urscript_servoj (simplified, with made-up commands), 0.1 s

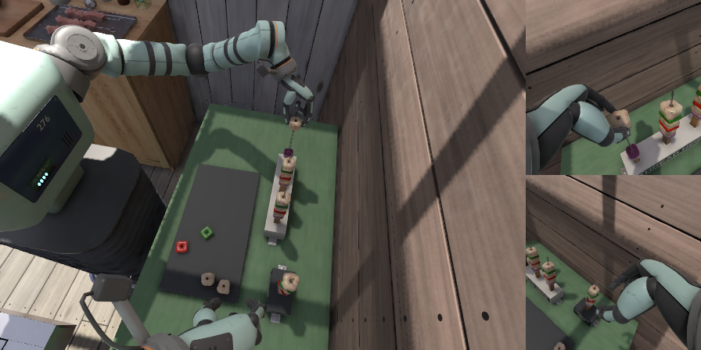R joints 93 80 -59 98 -97 74 -160, 544 -211 374, -8 41 -91, 98 18 0, 19, tips 13 17 104, 13 62 105, 5 36 62. L joints 54 49 -10 93 94 -97 67, 600 239 253, 0 -46 -89, -100 1 -1, 13, tips 15 -22 104, 14 -57 105, 5 -38 53. Torso joints 236. Base. Camera 566 -229 751, -4 51 -86, 98 17 6
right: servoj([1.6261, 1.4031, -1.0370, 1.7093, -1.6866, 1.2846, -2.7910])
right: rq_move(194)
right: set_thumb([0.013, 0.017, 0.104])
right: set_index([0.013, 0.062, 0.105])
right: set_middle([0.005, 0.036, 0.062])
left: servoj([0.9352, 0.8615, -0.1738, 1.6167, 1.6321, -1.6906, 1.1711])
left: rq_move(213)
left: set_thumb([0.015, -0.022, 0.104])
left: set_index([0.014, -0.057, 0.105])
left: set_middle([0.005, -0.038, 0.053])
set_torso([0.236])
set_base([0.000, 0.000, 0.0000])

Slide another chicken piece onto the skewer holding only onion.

right: servoj([1.6273, 1.3997, -1.0382, 1.7049, -1.6874, 1.2860, -2.7928])
right: rq_move(193)
right: set_index([0.013, 0.061, 0.105])
right: set_middle([0.005, 0.036, 0.061])
left: servoj([0.8662, 0.8239, -0.1688, 1.6204, 1.5649, -1.6331, 1.1159])
left: rq_move(255)
left: set_thumb([0.015, -0.040, 0.098])
left: set_index([0.016, -0.038, 0.099])
left: set_middle([0.005, -0.037, 0.054])
set_base([0.000, 0.000, -0.0001])
